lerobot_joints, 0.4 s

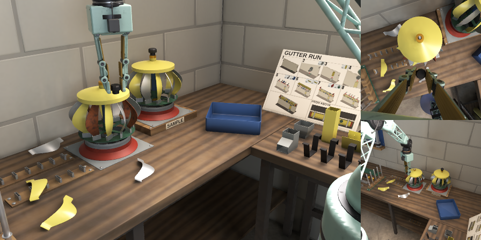R joints 1 37 94 0 49 -156, 843 -11 1055, 0 0 -100, -42 -91 0, 33. Torso joints 149. Base. Camera -42 624 1371, 64 -67 -38, -73 -69 -1
{"j1.pos": 0.8, "j2.pos": 37.3, "j3.pos": 93.5, "j4.pos": 0.0, "j5.pos": 49.4, "j6.pos": -156.1, "grip.pos": 19, "t1.pos": 148.8, "forward.pos": 0.0, "left.pos": 0.0, "turn_left.pos": 0.0}

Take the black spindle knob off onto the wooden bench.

{"j1.pos": -2.5, "j2.pos": 39.0, "j3.pos": 98.5, "j4.pos": 0.4, "j5.pos": 42.9, "j6.pos": -134.7, "grip.pos": 13, "t1.pos": 148.8, "forward.pos": 0.0, "left.pos": 0.0, "turn_left.pos": 0.0}
